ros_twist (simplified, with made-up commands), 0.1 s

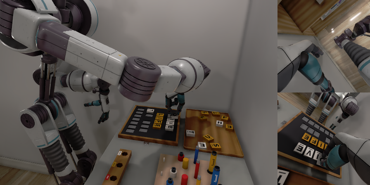R 589 132 890, 10 5 -99, -99 14 -10, 0, tips 20 48 153, 24 78 155, 9 56 78. L 61 233 768, -77 10 -62, -63 -2 78, 119, tips 21 14 152, 30 -130 154, 6 -130 154. Base. Camera 603 -848 1374, -20 91 -36, 98 22 1

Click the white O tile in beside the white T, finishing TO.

right_twist: {linear: {x: -0.139, y: 0.034, z: -0.002}, angular: {x: -0.22, y: -0.09, z: 1.63}}
right_gripper: {position: 0.000}
right_thumb: {thumb_x: 0.000, thumb_y: 0.000, thumb_z: 0.000}
right_index: {index_x: 0.000, index_y: 0.000, index_z: 0.000}
right_middle: {middle_x: 0.000, middle_y: 0.000, middle_z: 0.000}
left_twist: {linear: {x: 0.000, y: 0.000, z: 0.000}, angular: {x: 0.00, y: 0.00, z: 0.00}}
left_gripper: {position: 0.119}
left_thumb: {thumb_x: 0.000, thumb_y: 0.000, thumb_z: 0.000}
left_index: {index_x: 0.000, index_y: 0.000, index_z: 0.000}
left_middle: {middle_x: 0.000, middle_y: 0.000, middle_z: 0.000}
cmd_vel: {linear: {x: 0.000, y: 0.000}, angular: {z: 0.00}}
